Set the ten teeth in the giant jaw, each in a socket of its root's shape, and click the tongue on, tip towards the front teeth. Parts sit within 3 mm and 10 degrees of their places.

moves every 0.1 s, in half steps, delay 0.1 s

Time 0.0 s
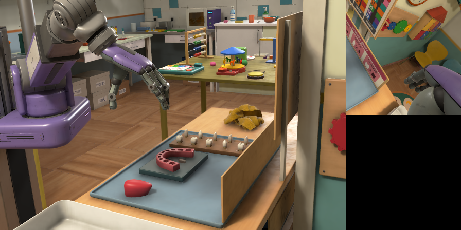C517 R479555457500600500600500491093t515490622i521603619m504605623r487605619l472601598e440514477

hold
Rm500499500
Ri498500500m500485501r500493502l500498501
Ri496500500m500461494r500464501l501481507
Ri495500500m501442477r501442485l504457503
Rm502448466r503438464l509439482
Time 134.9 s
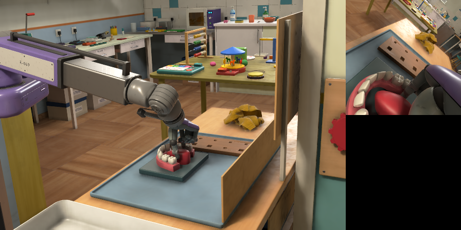C517 R500619541500600500549500587017t513518622i515569623m507532570r492528564l483531556e468565528

Rt501500500i500501500r500501500l500500501
Rt501500500r501500500l501500500
Rt501497499i500505500m500500501l501500501
Rt502495500i500508500m500500506r500501506l500500506
Rt502496500i500508500m499502511r499501507l500499507
Rt501499501m499502508r499501505l499501510
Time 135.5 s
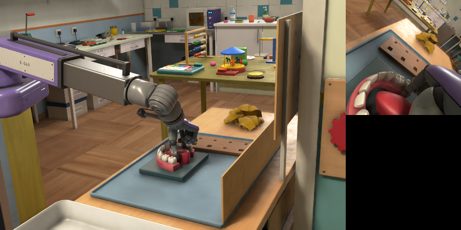C517 R500619541500600500549500587025t514514621i515576623m507532573r492529568l483531559e468565528

R498490499t500502500i500504500r500501503l500501505
R500476500i500504500m500501503r500501503l500501503
R500456500t500502500m500501503r500501503l500501502
R497434500m500501503r500501503l500501502
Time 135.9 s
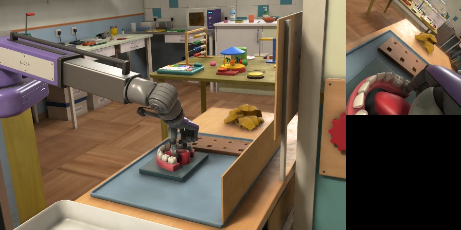C517 R500616541500600500549500587027t515515622i515580623m506534581r492530574l482531565e468561528

R497420500i500499500m500501503r500501503l500501502
R497414500i500499500m500501503l500501504
R499426502m500501503
R498444499m500501503r500500501l500500503
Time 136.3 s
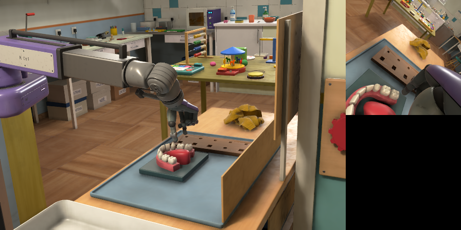C517 R500600541501600500549500587027t515516622i515580623m506535584r492531577l482532569e468547528

R498466499m500501502l500500501
R498484499l500500501
hold
hold
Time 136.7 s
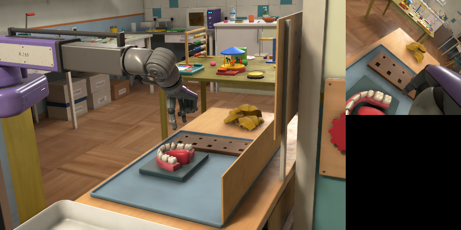C517 R500594541501600500549500587027t515516622i515580623m506536586r492531578l482532570e468544528

hold
hold
hold
hold
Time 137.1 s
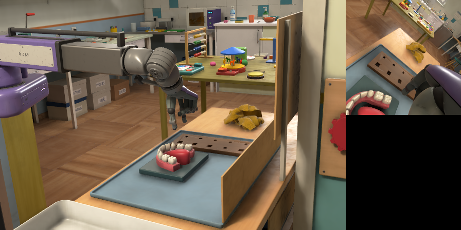C517 R500594541500600500549500587027t515516622i515580623m506536586r492531578l482532570e468544528

hold
hold
hold
hold
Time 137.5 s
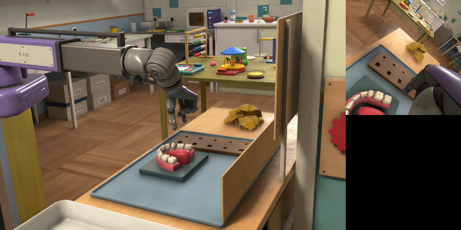C517 R500595541500600500549500587027t515516622i515580623m506536586r492531578l482532570e468544528

done
